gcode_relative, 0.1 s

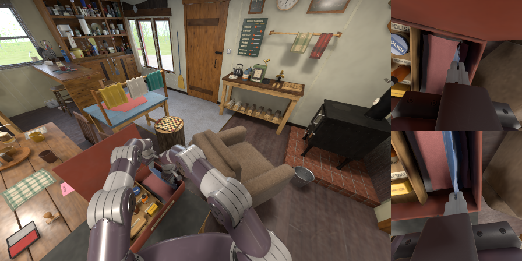R 476 85 132, -1 0 -100, 77 -64 -1, 3. L 604 224 136, 6 7 -100, 77 -63 0, 2. Base. Camera 30 -10 894, 77 -10 -64, -13 -99 0

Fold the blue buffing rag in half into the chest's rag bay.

T1 G91 G1 X-5.4 Y4.7 Z-6.5 A0.0 B0.0 C0.0 S4.1
T2 G91 G1 X-5.5 Y5.1 Z-6.8 A0.0 B0.0 C0.0 S0.0
